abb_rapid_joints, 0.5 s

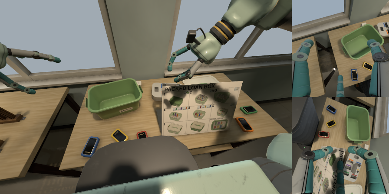R joints 125 61 -99 119 -76 82 -131, 393 -174 1166, 9 55 -83, 97 -24 -5, 45, tips 0 -31 146, 26 15 146, -26 15 146. L joints 165 66 -140 122 -100 74 -50, 462 330 1195, 60 -16 -79, 11 -95 28, 142, tips 0 82 147, 71 -41 147, -71 -41 147. Torso joints 362. Base. Head -9 49. Camera 100 -12 1393, 65 -10 -75, -15 -99 0
T_ROB_R: MoveAbsJ [125.1,61.1,-98.7,119.3,-75.7,82.4,-130.6], vmax, fine, tool0;
T_ROB_R: g_MoveTo 44.8;
T_ROB_R: Set_thumb [0.0,-30.8,146.2];
T_ROB_R: Set_index [26.1,15.2,146.3];
T_ROB_R: Set_middle [-26.1,15.2,146.3];
T_ROB_L: MoveAbsJ [164.7,66.4,-140.3,122.1,-99.7,74.2,-50.1], vmax, fine, tool0;
T_ROB_L: g_MoveTo 142.1;
T_ROB_L: Set_thumb [0.0,82.0,146.6];
T_ROB_L: Set_index [71.1,-41.1,146.5];
T_ROB_L: Set_middle [-71.1,-41.0,146.5];
Set_torso [361.6];
Set_base [0.0,0.0,0.0];
Set_head [-8.6,48.8];

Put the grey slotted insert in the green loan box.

T_ROB_R: MoveAbsJ [118.4,48.6,-111.4,98.7,-88.0,87.8,-146.9], vmax, fine, tool0;
T_ROB_R: Set_thumb [0.0,-30.9,146.2];
T_ROB_R: Set_index [26.1,15.5,146.9];
T_ROB_R: Set_middle [-26.1,15.5,146.9];
T_ROB_L: MoveAbsJ [164.9,66.5,-140.3,122.1,-99.7,74.4,-50.2], vmax, fine, tool0;
Set_base [0.1,-0.1,0.0];
